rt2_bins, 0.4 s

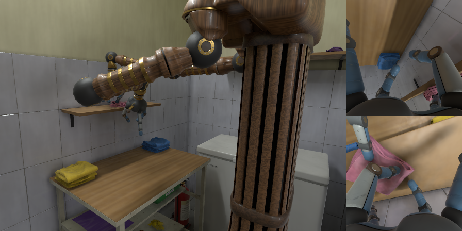R 877 6 442, 0 0 -100, 88 47 0, 34, tips 0 -27 179, 146 0 157, 0 27 179, -144 0 159. L 698 -9 332, 48 -22 -85, 41 91 -1, 40, tips 0 29 179, 145 0 159, 0 -30 179, -146 -1 158. Base. Camera -251 897 592, 56 -81 -17, -82 -58 3

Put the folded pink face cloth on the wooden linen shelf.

0 129 129 131 128 128 128 210 128 128 128 128 128 128 128 128 128 127 128 127 128 128 128 128 128 128 203 128 128 128 128 128 128 128 128 128 128 128 128 128 128 128
